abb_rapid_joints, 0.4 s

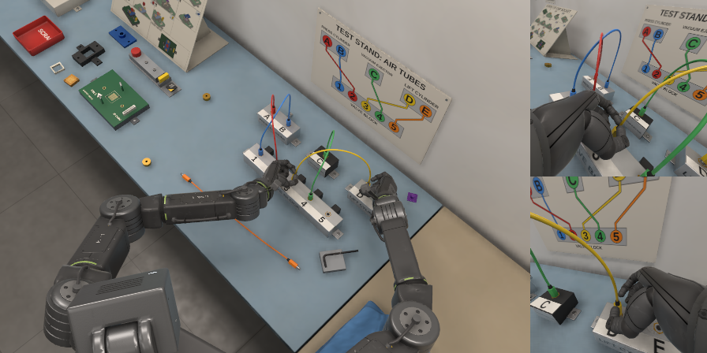R joints 77 32 -94 61 -112 21 -103, 733 -142 71, 23 64 -73, 94 -33 0, 10, tips 14 24 91, 14 56 92, 5 37 62, -9 34 56, -18 33 50. L joints 55 27 -72 89 -1 -52 142, 667 37 80, 56 -66 -50, -76 -65 2, 0, tips 15 -30 91, 16 -45 92, 6 -38 54, -8 -35 48, -18 -35 44. Torso joints 677. Base. Camera 16 -222 1235, 45 25 -86, 47 -88 -1
T_ROB_R: MoveAbsJ [76.9,31.9,-94.3,61.2,-111.7,21.3,-102.7], vmax, fine, tool0;
T_ROB_R: g_MoveTo 9.8;
T_ROB_R: Set_thumb [14.4,23.9,90.5];
T_ROB_R: Set_index [14.4,55.7,91.7];
T_ROB_R: Set_middle [5.3,36.8,62.1];
T_ROB_R: Set_ring [-8.5,33.6,55.6];
T_ROB_R: Set_little [-17.6,33.0,49.8];
T_ROB_L: MoveAbsJ [54.7,27.0,-72.1,88.9,-0.6,-52.5,142.2], vmax, fine, tool0;
T_ROB_L: g_MoveTo 0.0;
T_ROB_L: Set_thumb [14.8,-30.0,90.6];
T_ROB_L: Set_index [16.2,-44.6,92.2];
T_ROB_L: Set_middle [5.7,-37.7,54.3];
T_ROB_L: Set_ring [-8.1,-35.3,48.4];
T_ROB_L: Set_little [-18.2,-34.8,43.9];
Set_torso [676.8];
Set_base [0.0,0.0,0.0];

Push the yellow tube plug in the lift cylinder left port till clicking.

T_ROB_R: g_MoveTo 9.5;
T_ROB_R: Set_thumb [14.3,24.0,90.5];
T_ROB_R: Set_index [14.0,55.6,91.7];
T_ROB_R: Set_middle [5.3,37.2,61.5];
T_ROB_R: Set_little [-17.7,33.1,49.7];
T_ROB_L: MoveAbsJ [51.2,28.2,-70.7,89.5,-8.8,-48.0,150.4], vmax, fine, tool0;
T_ROB_L: Set_thumb [15.4,-35.2,88.4];
T_ROB_L: Set_index [16.7,-39.5,89.6];
T_ROB_L: Set_ring [-8.1,-35.4,48.3];
T_ROB_L: Set_little [-17.9,-34.9,43.8];
Set_base [0.0,0.1,0.0];
